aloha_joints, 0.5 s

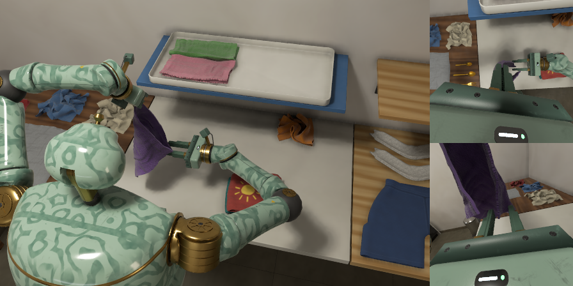R joints 69 40 -82 93 -26 41 -113, 492 -4 200, 3 100 -7, 100 -3 1, 30. L joints 132 24 -87 108 130 -113 104, 465 58 431, 53 -1 -85, -25 -96 -15, 2. Torso joints 317. Base. Camera -325 -414 1217, 64 19 -74, 24 -97 -4
[2.298, 0.423, -1.517, 1.893, 2.270, -1.977, 1.822, 0.02, 1.202, 0.702, -1.437, 1.620, -0.452, 0.721, -1.972, 0.27, 0.317, 0.000, 0.000, 0.000]

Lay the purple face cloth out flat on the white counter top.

[2.298, 0.422, -1.518, 1.892, 2.270, -1.977, 1.824, 0.01, 1.199, 0.706, -1.437, 1.628, -0.451, 0.717, -1.972, 0.07, 0.317, 0.000, 0.000, 0.000]
